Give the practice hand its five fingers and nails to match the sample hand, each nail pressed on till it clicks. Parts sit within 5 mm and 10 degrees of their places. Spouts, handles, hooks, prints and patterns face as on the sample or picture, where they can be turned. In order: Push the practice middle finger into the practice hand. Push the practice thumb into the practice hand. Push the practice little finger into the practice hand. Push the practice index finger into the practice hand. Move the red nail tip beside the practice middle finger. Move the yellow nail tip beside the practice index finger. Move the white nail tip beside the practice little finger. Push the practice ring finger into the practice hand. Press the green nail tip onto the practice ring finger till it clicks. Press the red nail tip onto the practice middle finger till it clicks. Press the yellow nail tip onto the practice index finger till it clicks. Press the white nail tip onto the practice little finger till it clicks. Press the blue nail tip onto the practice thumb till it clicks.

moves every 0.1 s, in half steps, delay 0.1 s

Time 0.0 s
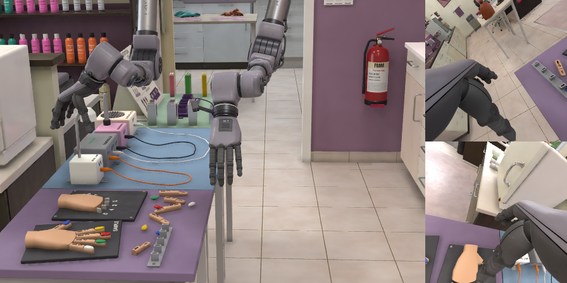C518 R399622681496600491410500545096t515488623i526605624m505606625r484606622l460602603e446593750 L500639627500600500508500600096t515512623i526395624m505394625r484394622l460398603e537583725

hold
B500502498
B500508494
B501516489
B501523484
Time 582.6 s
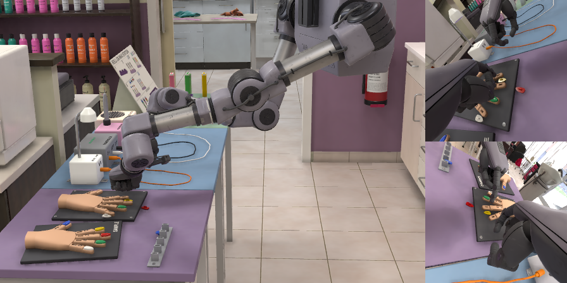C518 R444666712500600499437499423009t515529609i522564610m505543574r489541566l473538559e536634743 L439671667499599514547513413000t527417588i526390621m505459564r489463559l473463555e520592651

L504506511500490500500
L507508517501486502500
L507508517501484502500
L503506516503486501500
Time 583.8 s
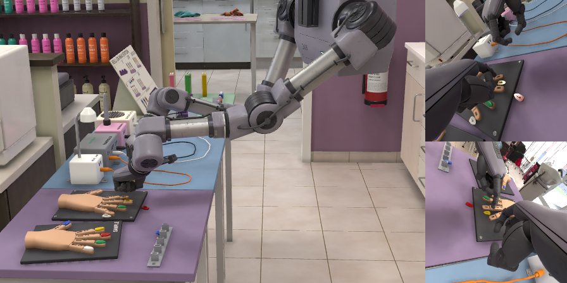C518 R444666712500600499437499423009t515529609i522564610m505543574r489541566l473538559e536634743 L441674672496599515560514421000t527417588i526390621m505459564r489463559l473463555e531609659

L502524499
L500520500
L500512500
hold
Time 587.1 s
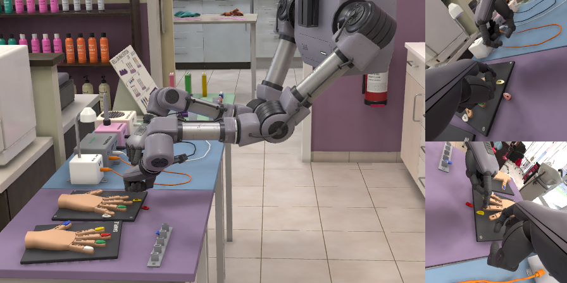C518 R444666712500600499437499423009t515529609i522564610m505543574r489541566l473538559e536634743 L448674672496599513560513421000t527417588i526390621m505459564r489463559l473463555e538617663

L507504477502512499500
L511506469501514502500
L513508469501516502500
L513514469500516500500
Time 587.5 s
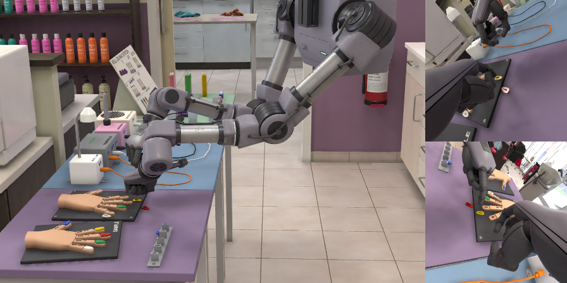C518 R445666712500600499437499423009t515529609i522564610m505543574r489541566l473538559e536634743 L450675666497599515551514415000t527417588i526390621m505459564r489463559l473463555e537616657

L510518472502514499500
L507526481502510499500
L502526493
L500518500
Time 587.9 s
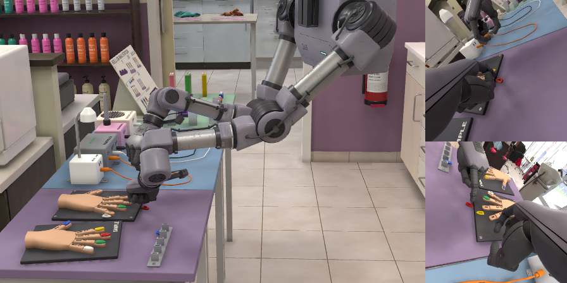C518 R444666712499600499437499423009t515529609i522564610m505543574r489541566l473538559e536634744 L452680662498599516545515412000t527417588i526390621m505459564r489463559l473463555e534613652

hold
hold
hold
L501502502
L501504502498500501500
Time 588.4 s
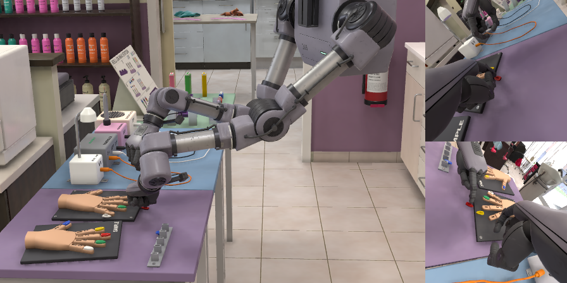C518 R444666712500600499437499423009t515529609i522564610m505543574r489541566l473538559e536634743 L451681662498599516545515412000t527417588i526390621m505459564r489463559l473463555e533612652

L501506502
L503506501
hold
hold
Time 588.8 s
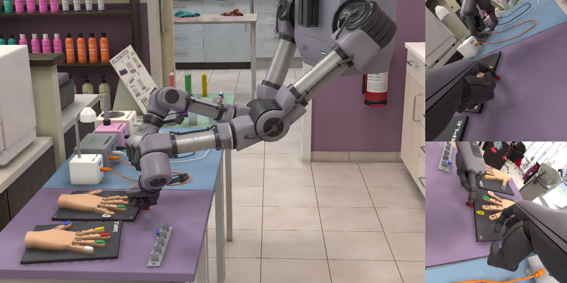C518 R444666712500600499437499423009t515529609i522564610m505543574r489541566l473538559e536633743 L452682663498599515545514412000t527417588i526390621m505459564r489463559l473463555e534613652

L506500498
L511500496
L515500493
L515502493499500498500
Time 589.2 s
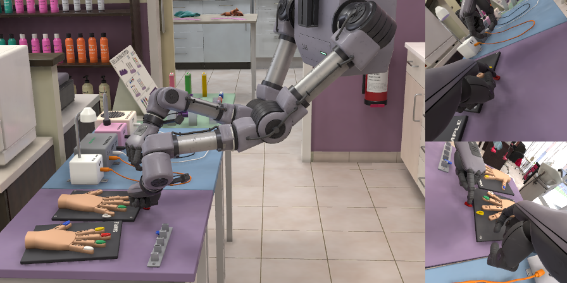C518 R444666712500600499437499423009t515529609i522564610m505543574r489541566l473538559e536634743 L453682662498599515545514412000t527417588i526390621m505459564r489463559l473463555e536615653

L513500494
L515500493
L515502493
L515502493
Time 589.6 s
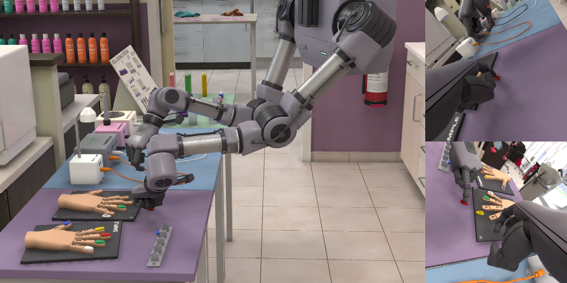C518 R444666712500600499437499423009t515529609i522564610m505543574r489541566l473538559e536634744 L456682660499599515545514412000t527417588i527390621m505459564r489463559l473463555e539618653

L515500493
L515500493
L515500493
L513498494
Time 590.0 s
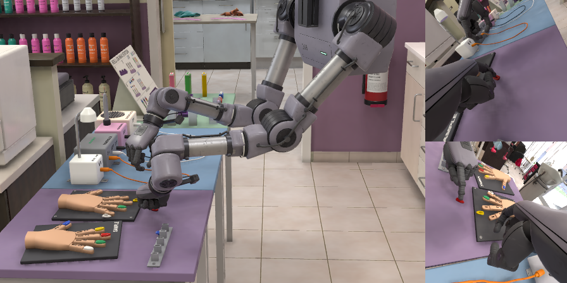C518 R444666712500600499437499423009t515529609i522564610m505543574r489541566l473538559e536634744 L459682659499599515545514412000t527417588i527389621m505459564r489463559l473463555e543621653

L507492496
L502484499
L498474501
L498470501
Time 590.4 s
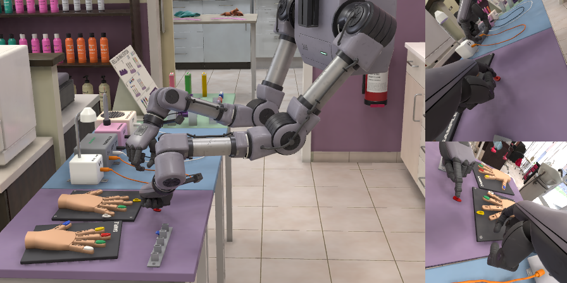C518 R444666712500600499437499423009t515529609i522564610m505543574r489541566l473538559e536634744 L461679658499599515545513412000t527417588i526390621m505459564r489463559l473463555e544622653

L500478500
hold
hold
hold
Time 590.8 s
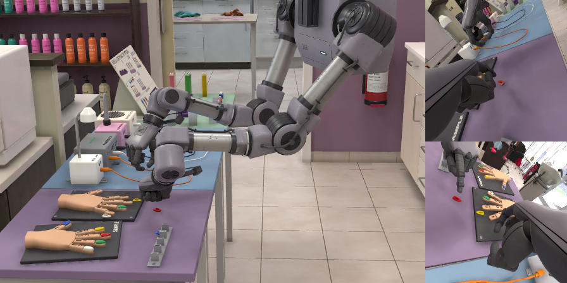C518 R444666712500600499437499423009t515529609i522564610m505543574r489541566l473538559e536634743 L461676658499599515545513412000t527417588i526390621m505459564r489463559l473463555e544623654

L500480500
L501460496500498500500
L502446487500492500500
L504444473500484500500
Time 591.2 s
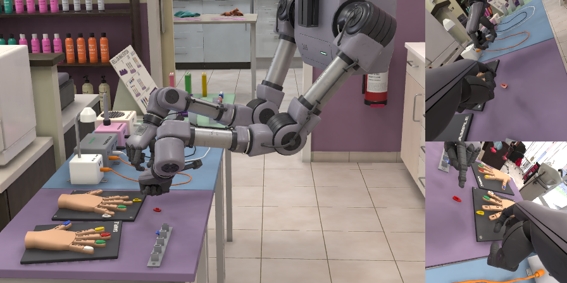C518 R444666712500600499437499423009t515529609i522564610m505543574r489541566l473538559e536634744 L461668657498599514547514413000t527417588i526390621m505459564r489463559l473463555e546623654

L508456458499474498500
L508470447499468498500
L507480443499464498500
L506484441499462498500
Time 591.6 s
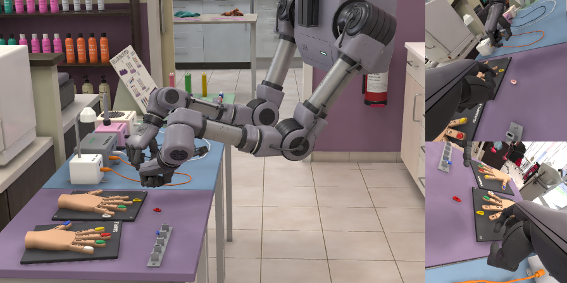C518 R444666712500600499437499423009t515529609i522564610m505543574r489541566l473538559e536634744 L462661646496599513566512426000t527417588i526390621m505459564r489463559l473463555e551627650

L507488443501462497500
L505488444501462497500
L503488444499462498500
L501486445499462498500
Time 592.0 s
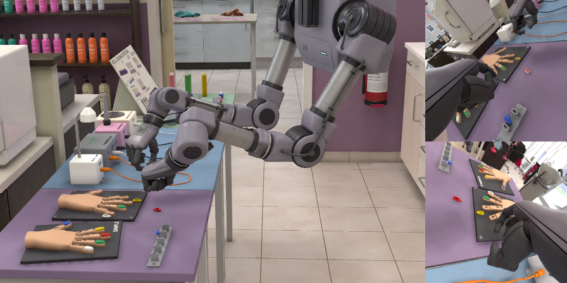C518 R444666712500600499437499423009t515529609i522564610m505543574r489541566l473538559e536634744 L463658634494599512585512448000t527417588i526390621m505459564r489463559l473463555e556630646

L504486446499462496500
L503486449499464498500
L499486452500466500500
L499488456501468497500
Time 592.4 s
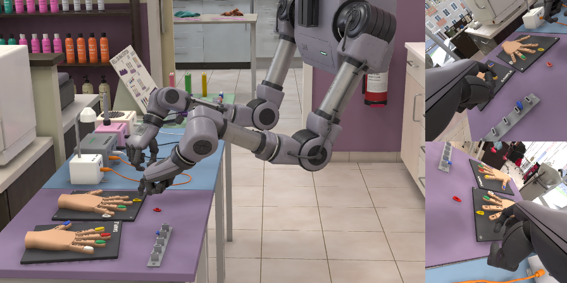C518 R444666712500600499437499423009t515529609i522564610m505543574r489541566l473538559e536634744 L464655622492599511596510474000t527417588i526390621m505459564r489463559l473463555e559631642

L498492467499476498500
L498494480500484500500
L499498492500492500500
hold
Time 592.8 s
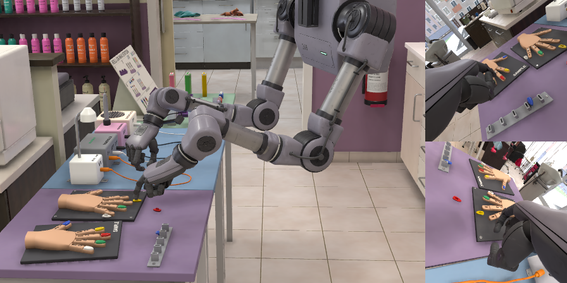C518 R444666712500600499437499423009t515529609i522564610m505543574r489541566l473538559e536634744 L463653617492599510599509487000t527417588i526390621m505459564r489463559l473463555e560631641

hold
B499500501
L500500500 B494505507
B484512519
B472520532
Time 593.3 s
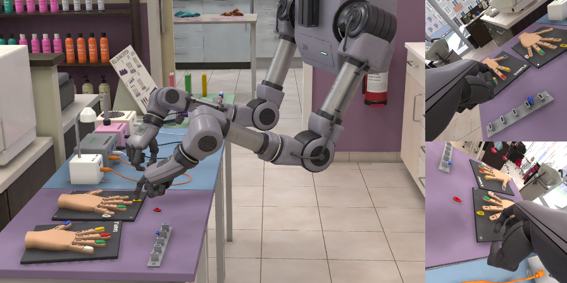C518 R446666710499600499438499422009t515529609i522564610m505543574r489541566l473538559e539633741 L466653615492599510599510488000t527417588i526390621m505459564r489463559l473463555e565631639

B462527542
B454532550
B452533553
B450533555
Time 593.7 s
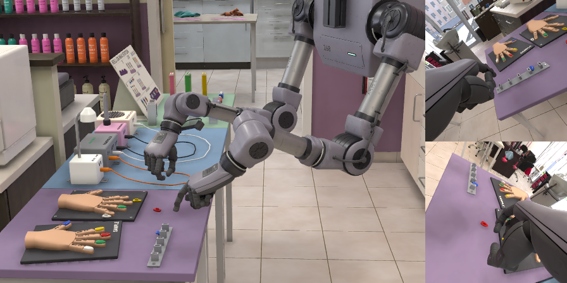C518 R468666684500600499449499414009t515529609i522564610m505543574r489541566l473538559e557633726 L501653592491599508600509502000t527417588i526390621m505459564r489463559l473463555e598631629

B454531551
B461527544
B470521534
B481513522
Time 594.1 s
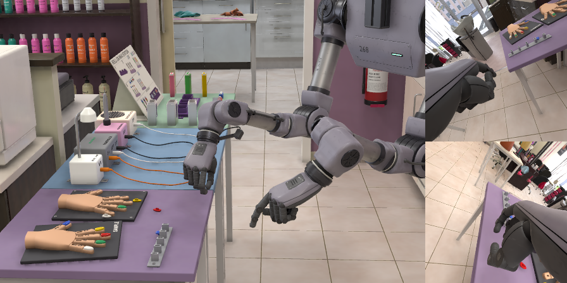C518 R496666659500600499462499408009t515529609i522564610m505543574r489541566l473538559e575633716 L542653574489599507598509516000t527417588i526390621m505459564r489463559l473463555e629631625

B492505509
hold
hold
hold
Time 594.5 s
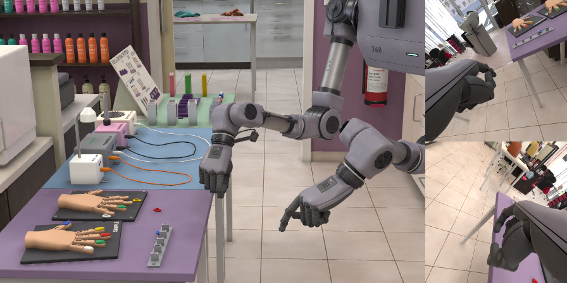C518 R501666656500600499464499407009t515529609i522564610m505543574r489541566l473538559e577634715 L548653572489599507598510519000t527417588i526390621m505459564r489463559l473463555e633631625

hold
hold
hold
R491502505499512496500t500498500i500502500
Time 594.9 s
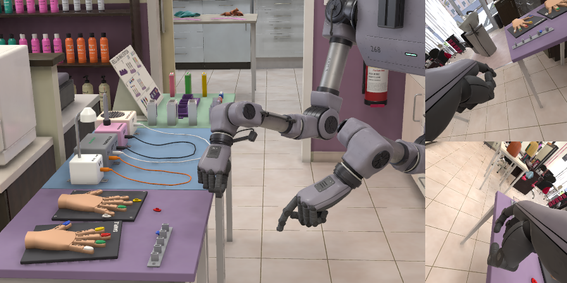C518 R501666656500600499464499407009t515529609i522564610m505543574r489541566l473538559e577634715 L548653572489599507598509519000t527417588i526390621m505459564r489463559l473463555e633631625

R480504510498526492500t500495500i500505500
R466506517496540489500
R454508521496554487500
R447508525493566485500
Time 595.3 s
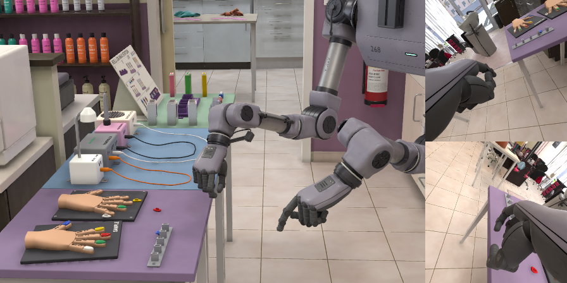C518 R495667659506600496443500418016t515525609i523568610m505543574r489541566l473538559e575633717 L549653572489599507598509519000t527417588i526390621m505459564r489463559l473463555e633631625

R446510528491570484500
R444512528487572485500
R444510528486572488500
R446510528484572488500
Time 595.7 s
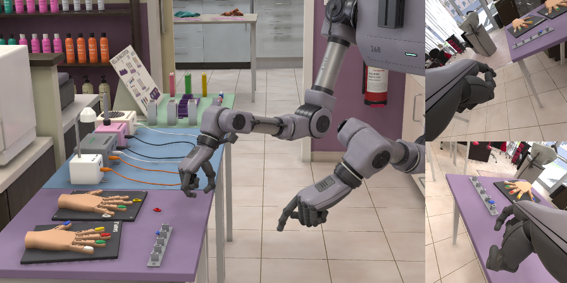C518 R484669664513598482410504458017t515524609i523569610m505543574r489541566l473538559e571633719 L549653572489599507598509519000t527417588i526390621m505459564r489463559l473463555e633631625

R446510528482572491500
R445510526482574495500
R445510526480574498500
R447512525479572500500
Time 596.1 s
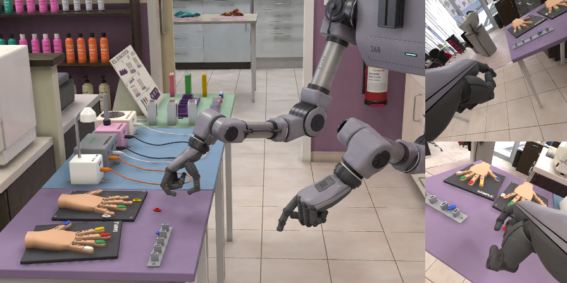C518 R471671670504593464401508510017t515524609i523569610m505543574r489541566l473538559e567631719 L549653572489599507598509519000t527417588i526390621m505459564r489463559l473463555e633631625

R449512525482570502500
R454518521485562505500
R461524517487552506500
R476532510491536505500
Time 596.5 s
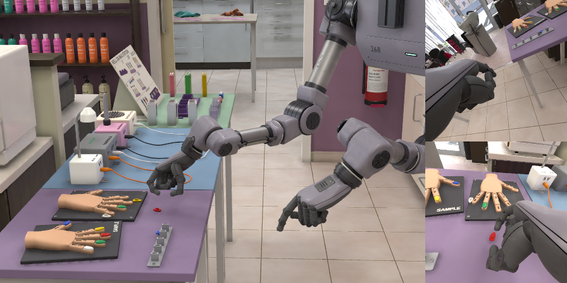C518 R460675674482588455417511554017t515524609i523569610m505543574r489541566l473538559e563629717 L549653572489599507598509519000t527417588i526390621m505459564r489463559l473463555e633631625

R489532504495518504500
R498522501
hold
hold
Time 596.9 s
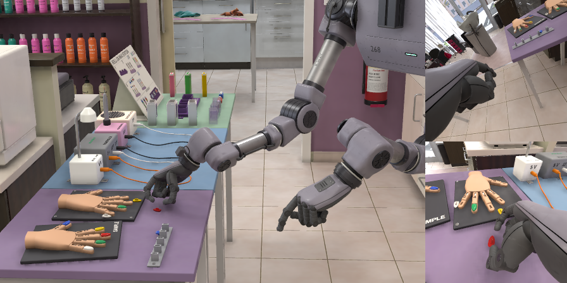C518 R457680675475585455424511564017t515524609i523569610m505543574r489541566l473538559e562628716 L549653572489599507598509519000t527417588i526390621m505459564r489463559l473463555e633631625

R500500500
R498502501
R494510500501496497500
R491518499501494497500
R493520498
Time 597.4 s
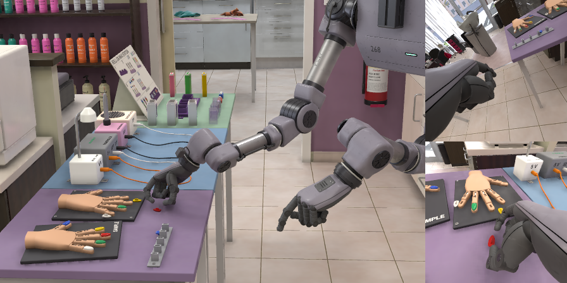C518 R456681675476586455423511562017t515524609i523569610m505543574r489541566l473538559e561627715 L549653572489599507598509519000t527417588i526390621m505459564r489463559l473463555e633631625

R497520499500498500500
hold
R500504500
hold
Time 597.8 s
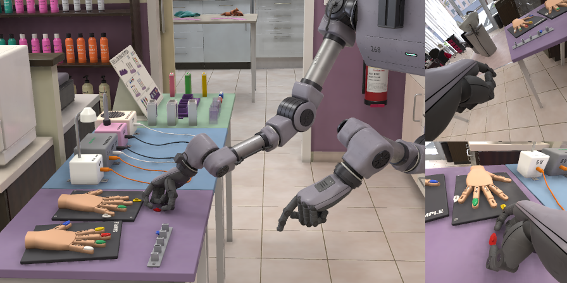C518 R456684675477586454422512561017t515524609i523569610m505543574r489541566l473538559e560626715 L549653572489599507598509519000t527417588i526390621m505459564r489463559l473463555e633631625

R500500500
Rt500502500i500498500
Rt500506500i499495500
Rt500505500
Ri499495500
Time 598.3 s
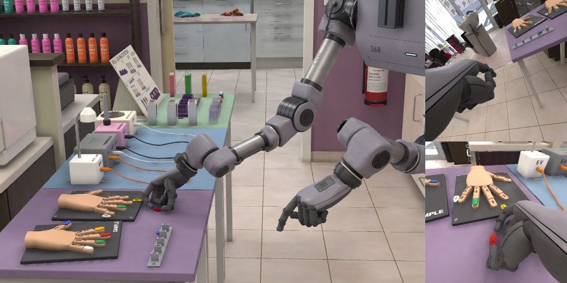C518 R456685675477586454422511561011t515528609i523565610m505543574r489541566l473538559e560626715 L549653572489599507598509519000t527417588i526390621m505459564r489463559l473463555e633631625

Ri499495500
Rt500496500i500499500
Rt501500498i500498498m500500499r500500499l500500499
Rt501504498i500495497m500500497r500500497l500500497
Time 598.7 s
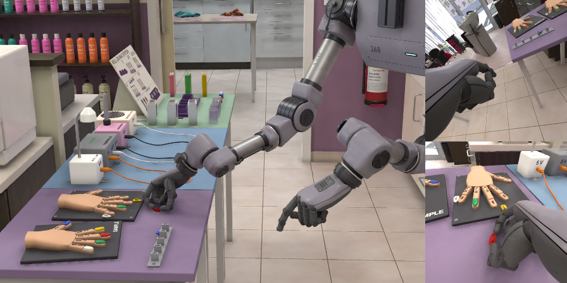C518 R456684675477586454422511561010t515527609i522562610m505543574r489541566l473538559e560626715 L549653572489599507598509519000t527417588i526390621m505459564r489463559l473463555e633631625

hold
Rm500500497r500500497l500500498
Rm500500497r500500497l500500498
Rm500500497l500500498
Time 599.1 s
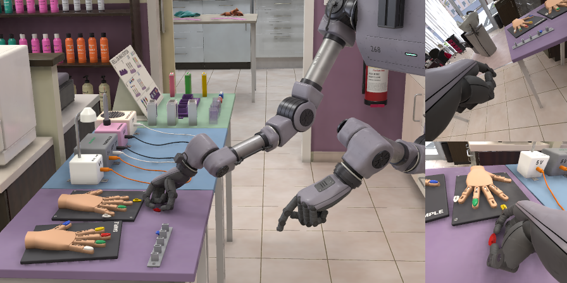C518 R456684675477586454422511561010t515527608i522561609m505544571r489541562l473538556e560626715 L549653572489599507598509519000t527417588i526390621m505459564r489463559l473463555e633631625

Rm500500497r500500497l500500498
hold
Rm500500497r500501498l500501498
R500498500
R500488500
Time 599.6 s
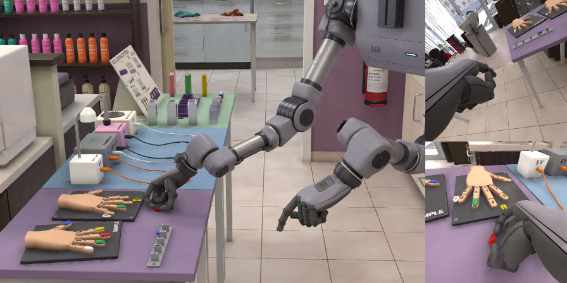C518 R456684675477586454422511561010t515527609i522561609m505544566r488541558l473538553e560626715 L549653572489599507598509519000t527417588i526390621m505459564r489463559l473463555e633631625

R500478500
R500470500500496500500m500501499r500501499l500501499
R500466500502492499500
R502466499505486496500
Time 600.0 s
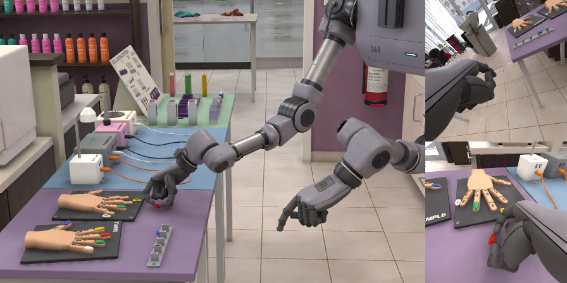C518 R456679675478586454421511560010t515527609i522561609m505544565r488542558l473539552e561627716 L549653572489599507598509519000t527417588i526390621m505459564r489463559l473463555e633631625

R502470499509478495500
R504476499515466495500
R506482498521452493500
R506490498527440493500
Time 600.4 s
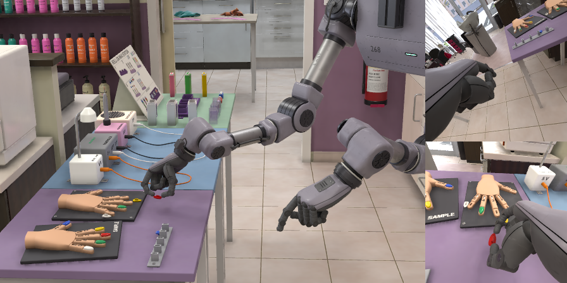C518 R457674675490591459410510543011t515527609i522561609m505545564r488543557l472539552e559627718 L549653572489599507598509519000t527417588i526390621m505459564r489463559l473463555e633631625

R506494498530434497500
R507496496532430500500
R510498497531430505500
R510498497532430509500
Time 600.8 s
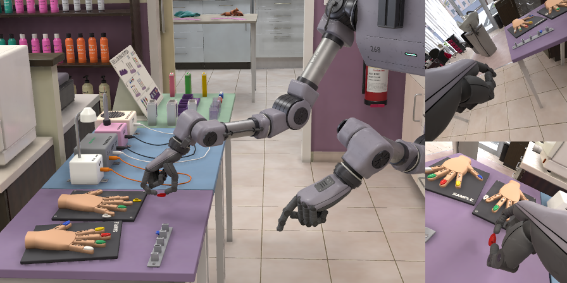C518 R459673675507598480400506496011t515527609i522561609m505545564r488543557l472539552e555625718 L549653572489599507598509519000t527417588i526390621m505459564r489463559l473463555e633631625

R511498496529432512500
R513500494528430516500
R513500494526430521500
R511500494522430524500
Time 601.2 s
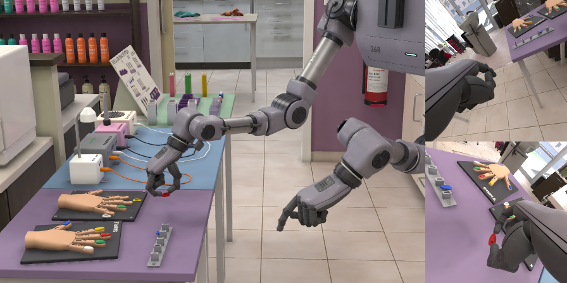C518 R461672675500600505415503448011t515527609i522561609m505545564r488543557l472539552e556625718 L549653572489599507598509519000t527417588i526390621m505459564r489463559l473463555e633631625

R511500496521432525500
R512500498516438524500
R511498496510444524500
R508500499506456519500
